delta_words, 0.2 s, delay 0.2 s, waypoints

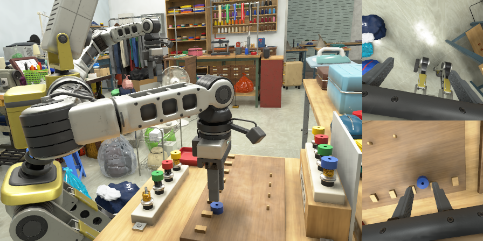R 57 315 562, 0 100 0, -32 0 -95, 38. L -119 165 1263, 0 100 0, 38 0 -92, 110. Base. Camera 377, -2 27 96, 100 6 0

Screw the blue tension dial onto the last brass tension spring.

R down 20 tipaway 0 L up 1 B500500500
